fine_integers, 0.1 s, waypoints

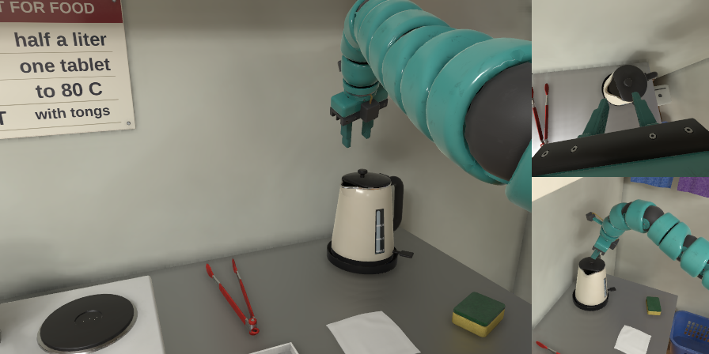R 857 -284 338, 44 -26 -86, 2 -95 30, 42. Camera 100 210 523, 90 -33 -30, -35 -94 -2
85681,-28353,33792,27725,1323,6388,4168

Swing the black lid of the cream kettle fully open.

87549,-32962,31195,28387,-4632,7979,4168
